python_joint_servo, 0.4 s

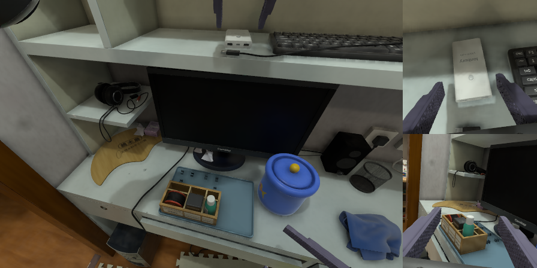R joints -12 80 -54 128 38 38 -7, 281 -119 189, 50 86 0, 86 -50 0, 93. L joints 123 11 -86 72 77 -91 64, 614 44 548, 70 6 -71, 8 -100 0, 84. Torso joints 391. Base. Head 14 42. Camera 151 20 607, 72 18 -67, 24 -97 0
right.servo_j([-0.216, 1.402, -0.946, 2.240, 0.658, 0.659, -0.114])
right.gripper.move(0.093)
left.servo_j([2.149, 0.189, -1.497, 1.251, 1.342, -1.593, 1.115])
left.gripper.move(0.084)
torso.move(0.391)
base.move(0.000, 0.000, 0.000)
head.move(0.244, 0.733)

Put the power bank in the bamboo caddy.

right.servo_j([-0.216, 1.402, -0.946, 2.241, 0.658, 0.659, -0.116])
left.servo_j([2.083, 0.171, -1.524, 1.195, 1.290, -1.531, 1.102])
